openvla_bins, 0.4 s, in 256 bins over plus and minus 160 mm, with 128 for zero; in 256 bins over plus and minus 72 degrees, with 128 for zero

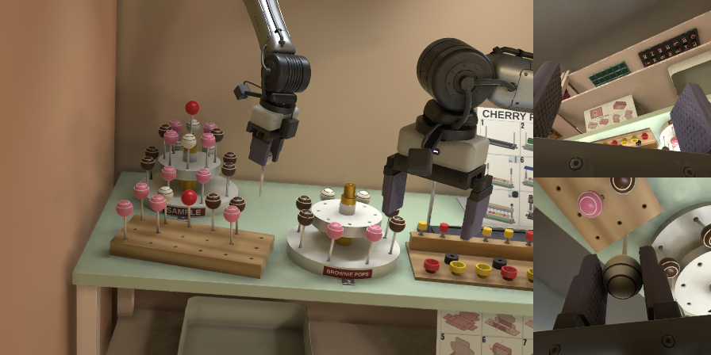R -5 -45 1583, -24 88 41, 56 -22 80, 30. L 200 43 973, -8 94 34, -80 -27 54, 94. Base. Camera 724, 8 -94 -34

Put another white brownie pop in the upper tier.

203 137 123 127 135 132 81 128 128 128 128 128 128 255 128 128 128
